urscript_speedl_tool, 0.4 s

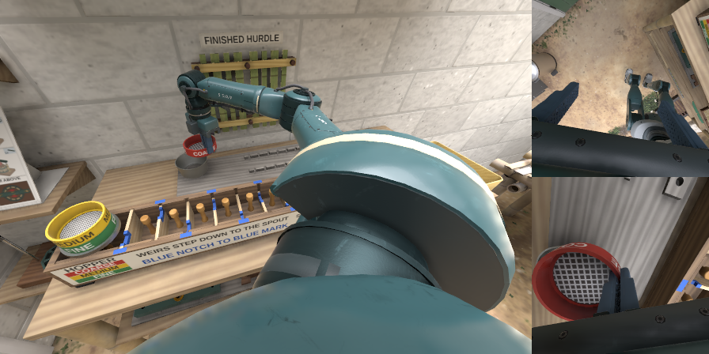R -195 368 552, 1 100 0, 73 0 -68, 3. L -435 76 -191, -1 100 0, 51 0 86, 110. Base. Head -59 42. Camera 542, 0 67 74, 100 0 0

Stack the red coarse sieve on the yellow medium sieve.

speedl(in_tool([-0.273, 0.022, -0.059, -0.01, 0.01, -0.84]), a=5) # right
rq_move(255) # right
speedl(in_tool([0.000, 0.000, 0.000, 0.00, 0.00, 0.00]), a=5) # left
rq_move(0) # left
set_base([0.000, 0.000, 0.000])
set_head([0.00, 0.00])
